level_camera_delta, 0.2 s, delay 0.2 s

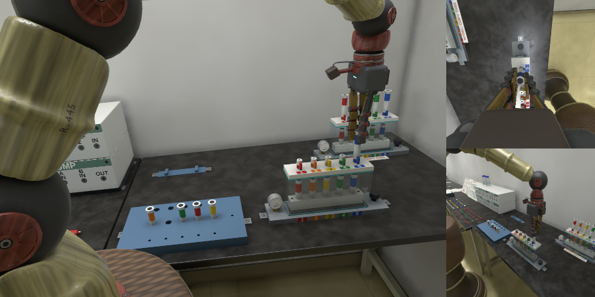R 320 324 708, 0 100 2, 6 2 -100, 14. Base. Camera 1352, -4 43 90, 100 9 0

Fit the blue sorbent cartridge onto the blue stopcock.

R501502501500500500493 B500500500
